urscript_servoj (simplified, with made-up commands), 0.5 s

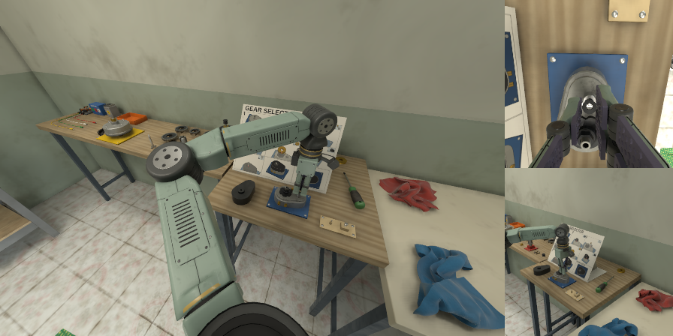R joints -35 103 77 107 74 98 35, 657 -163 938, 0 0 -100, -94 34 0, 14. Torso joints 615. Base. Camera 242 1 1357, 78 1 -62, 1 -100 0
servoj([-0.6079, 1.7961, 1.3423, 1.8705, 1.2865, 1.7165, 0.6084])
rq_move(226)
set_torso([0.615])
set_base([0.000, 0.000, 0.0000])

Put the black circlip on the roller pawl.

servoj([-0.6086, 1.7897, 1.3505, 1.8776, 1.2961, 1.7095, 0.6057])
rq_move(235)
set_base([0.000, 0.000, 0.0001])
